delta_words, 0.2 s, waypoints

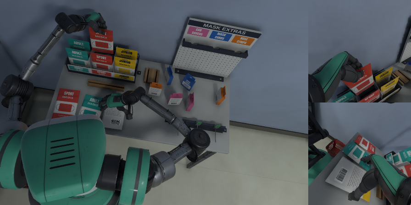R -56 1190 466, -1 100 -3, -99 -1 13, 96, tips 15 -18 119, 21 110 122, 4 112 122, -13 112 118, -28 109 99. L -116 928 755, 43 90 3, -25 16 -96, 0, tips 16 -40 124, 21 -53 125, 4 -50 125, -12 -47 121, -27 -49 110. Base. Camera 2043, 12 91 40, 99 -13 0

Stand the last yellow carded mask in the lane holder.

R right 1 down 6 tipnear 1t500500500i500504498m500501500r500500500 L right 0t500481492i499513494m500505497r501502499l500499500 B500500500
